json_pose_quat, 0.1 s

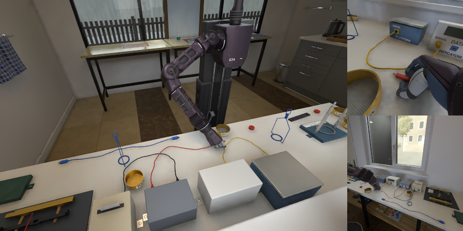R 434 -222 -2, -7 52 -85, 99 12 -1, 13, tips 14 21 90, 14 58 91, 5 36 62, -8 34 55, -18 33 50. Base. Camera 946 -598 616, -79 19 -58, 26 97 -4
{"arm": {"position": [0.434, -0.222, -0.002], "rotation": [0.205, -0.641, -0.718, -0.179], "gripper": 0.013, "thumb": [0.014, 0.021, 0.090], "index": [0.014, 0.058, 0.091], "middle": [0.005, 0.036, 0.062], "ring": [-0.008, 0.034, 0.055], "little": [-0.018, 0.033, 0.050]}, "base": [0.000, 0.000, 0.000]}

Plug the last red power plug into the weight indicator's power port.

{"arm": {"position": [0.434, -0.222, -0.003], "index": [0.015, 0.059, 0.091]}}
